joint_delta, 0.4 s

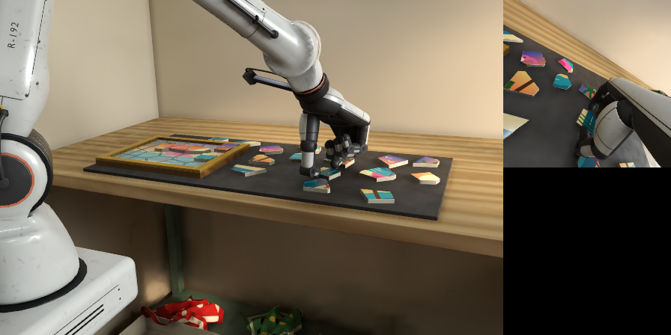R joints 44 8 116 29 29 -60, 515 -343 11, 0 0 -100, 94 -35 0, 28, tips 23 33 155, 23 101 157, 9 62 105, -14 57 94, -30 55 85. Torso joints 358. Camera -385 -569 309, 88 38 -29, 39 -92 -3

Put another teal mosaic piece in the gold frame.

R500499502503499498490t501508500i501495500m500500500r500500500l500500500
